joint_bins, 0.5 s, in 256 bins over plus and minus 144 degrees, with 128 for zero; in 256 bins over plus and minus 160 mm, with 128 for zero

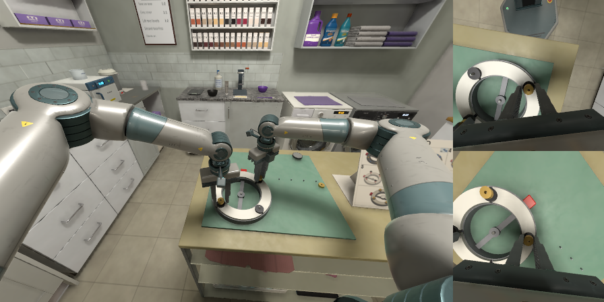R joints 91 52 -96 109 -91 85 39, 573 -296 908, 0 0 -100, 30 -95 0, 25. L joints 106 1 -112 102 -78 66 94, 497 -96 907, 0 0 -100, 2 100 0, 37. Torso joints 680. Base. Camera 140 -24 1420, 78 -20 -60, -26 -97 0

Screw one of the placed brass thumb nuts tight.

128 128 128 128 128 128 182 0 132 126 123 128 133 122 180 74 127 128 128 128
